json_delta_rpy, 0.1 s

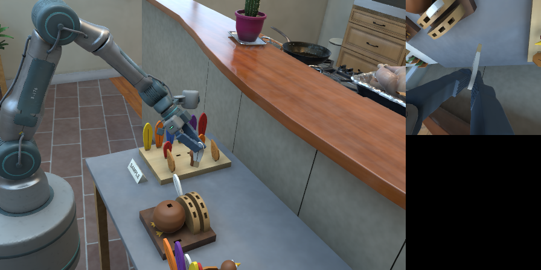R 435 -410 213, 12 -72 -68, 97 23 -7, 7. Base. Camera -542 -868 912, 78 36 -52, 47 -88 9

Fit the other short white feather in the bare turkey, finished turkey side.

{"arm": {"position": {"x": -14.9, "y": -10.6, "z": 1.0}, "rotation": {"roll": 1.8, "pitch": 0.4, "yaw": -3.7}, "grip": 0.00}}
